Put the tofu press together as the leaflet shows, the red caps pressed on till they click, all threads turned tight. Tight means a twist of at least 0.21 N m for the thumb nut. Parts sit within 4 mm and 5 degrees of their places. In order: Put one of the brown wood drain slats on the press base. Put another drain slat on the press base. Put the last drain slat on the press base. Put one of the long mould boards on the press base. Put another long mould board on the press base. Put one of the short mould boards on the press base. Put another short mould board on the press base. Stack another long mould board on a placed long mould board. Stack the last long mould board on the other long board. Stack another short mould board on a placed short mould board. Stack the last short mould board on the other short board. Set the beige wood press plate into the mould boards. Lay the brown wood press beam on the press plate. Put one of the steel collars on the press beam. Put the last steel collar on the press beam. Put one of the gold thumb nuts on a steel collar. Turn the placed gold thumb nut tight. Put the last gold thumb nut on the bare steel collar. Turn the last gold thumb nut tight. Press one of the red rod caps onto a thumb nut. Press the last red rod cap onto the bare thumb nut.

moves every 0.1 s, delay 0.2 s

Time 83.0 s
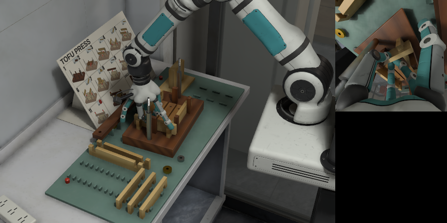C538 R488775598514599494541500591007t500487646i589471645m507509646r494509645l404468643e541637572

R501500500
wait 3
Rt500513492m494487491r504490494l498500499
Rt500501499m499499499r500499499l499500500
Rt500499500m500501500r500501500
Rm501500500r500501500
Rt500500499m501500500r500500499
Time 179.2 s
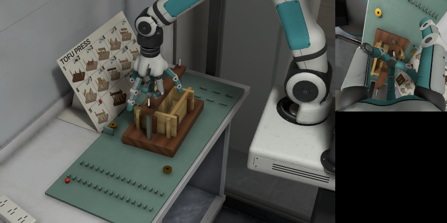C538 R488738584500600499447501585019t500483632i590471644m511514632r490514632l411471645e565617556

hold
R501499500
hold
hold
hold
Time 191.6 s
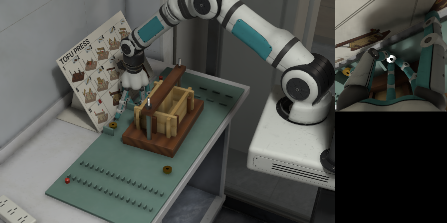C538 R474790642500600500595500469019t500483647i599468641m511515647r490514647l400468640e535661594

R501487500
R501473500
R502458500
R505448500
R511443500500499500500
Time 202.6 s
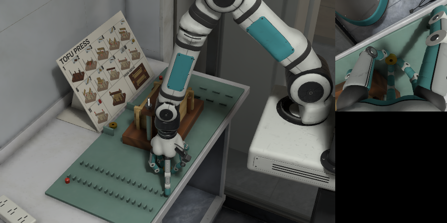C538 R503792554500600500405500531024t500480646i604466636m511516646r488516646l395466636e538633551

R502459501i493502504r507491495l506502504
R501447502499499500500i493502504l507502504
R502442506499495500500i493502504
R502443512500491500500i493502503
R503448523500483499500l504501502
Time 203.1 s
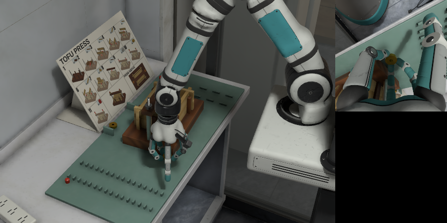C538 R503772555500600500404500529024t500480646i595469642m512516646r488516646l404469642e557620549

R505455534500476499500
R505468542500470500500
R506480545501467500500l502501501
R506487547501466499500
R506489547501465499500
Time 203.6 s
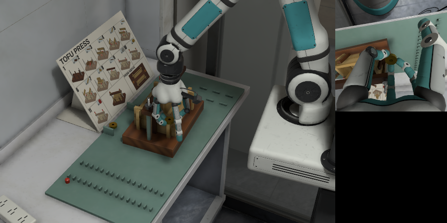C538 R505748571499600499401499487024t500480646i589471645m512516646r488516646l409470644e574613552

R506490547501465500500
R506490547501465500500
R506490547501466500500
R507490546500466500500
R507490546500466500500
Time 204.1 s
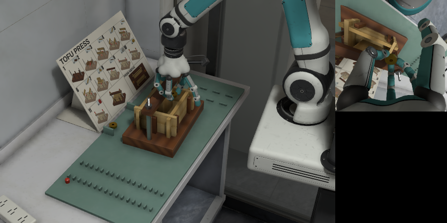C538 R508742597500600500430500429024t500480646i589471645m512516646r488516646l410471645e575614559

R506490546501466500500
R506490546501465500500
R506489546501465500500
R507490545501467500500
R506492542501468500500
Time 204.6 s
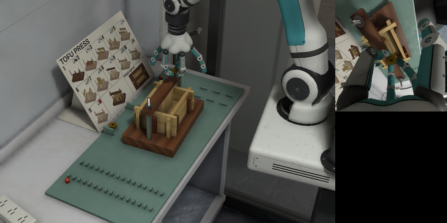C538 R511737622500600499488499401024t500480646i589471645m512516646r488516646l410471645e573616568

R505495537501472500500
R505499529501477500500
R504505519501485500500
R502508510501492500500
R501506504
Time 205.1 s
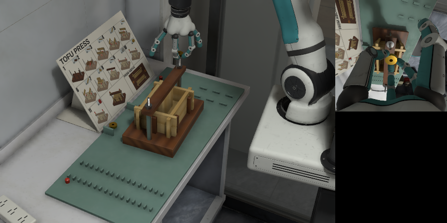C538 R514735642500600500539500408024t500480646i589471645m512516646r488516646l410471645e571620577

hold
hold
hold
hold
hold
R501499499
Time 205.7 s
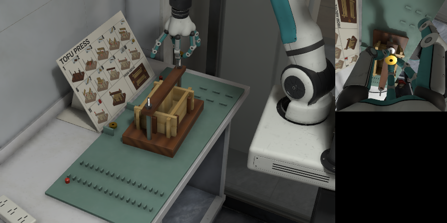C538 R514737644500600500543500410024t500480646i589471645m512516646r488516646l410471645e570621578

hold
R501499499
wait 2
R501499499
R501500499t500512494m494489494l501500500
R501501499
R501503500
R501504500
R501505500
R501506499
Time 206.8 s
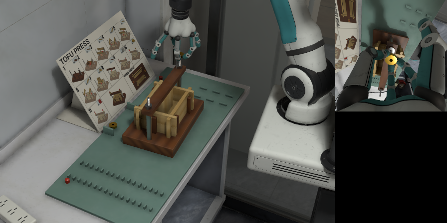C538 R514739644500600500543500409024t500480646i589471645m512516646r488516646l411471645e570621578

R501507499
R501508499
R501508500
R501507500
R501506500
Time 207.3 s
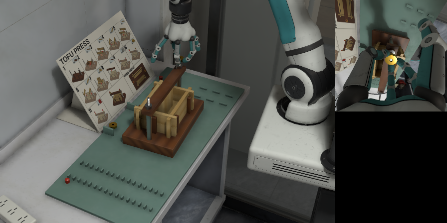C538 R514743644500600500543500409024t500480646i589471645m512516646r488516646l411471645e568623580

R501504499500502500500
R501500499500508500500
R501500500500525501500
R501500500500542501500
R501500499500549500500
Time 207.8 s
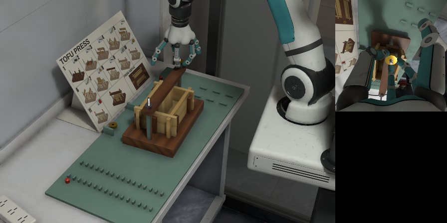C538 R514745644500600500533500406024t500480646i589471645m513515646r489516646l411471645e568623580

R501500499499551500500
R501500500499551500500
R501500500500551500500m492491494r504490495
R501500499500550500500
R501500499500550500500
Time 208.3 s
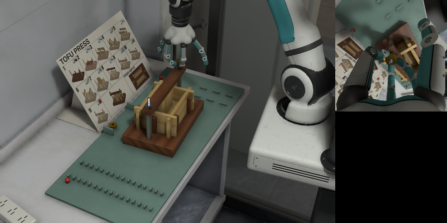C538 R514745644500600500443500418024t500480646i589471645m513515646r489516646l411471645e568623581

R501500500500551500500
R501500500500551500500
R501500499500550500500
R501500499500550500500
R501500500500551500500
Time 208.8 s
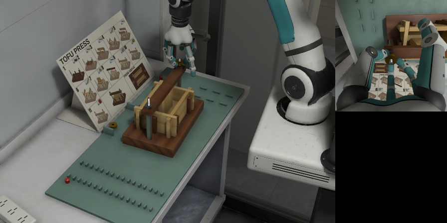C538 R514745644500600500400500500024t500480646i589471645m511516646r488516646l411471645e568623581

R501500500500551501500m494490495r507491495
R501500500500550501500
R501500500500550500500
R500500499500551500500
R500500499500551500500
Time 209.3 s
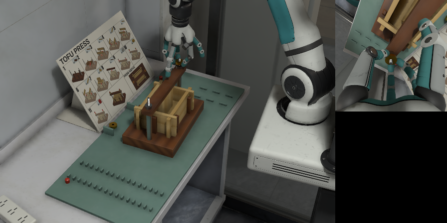C538 R514745644500600500443500582024t500480646i589471645m512516646r488516646l411471645e568623581

R501500500500550500500
R501500500500550501500
R501500499500551501500
R501500499500551500500
R500500499500550500500
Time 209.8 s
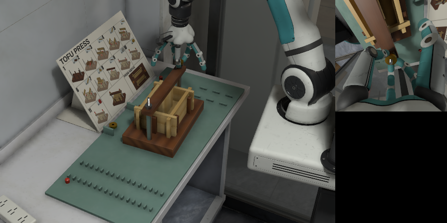C538 R514745644500600500535500594024t500480646i589471645m512516646r488516646l411471645e568623581

R500500500500550500500
R501500500500551500500
R501500499500551500500
R501500499501550500500
R500500500501550500500
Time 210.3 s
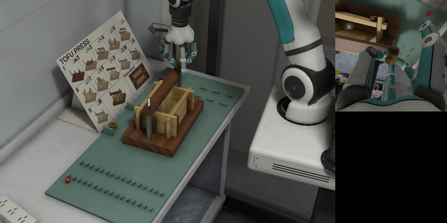C538 R514745644501600500597500524024t500480646i589471645m512516646r488516646l411471645e568623581

R500500500500550501500
R501500500500537501500
R501500500500517500500m492490493r505490494
hold
hold
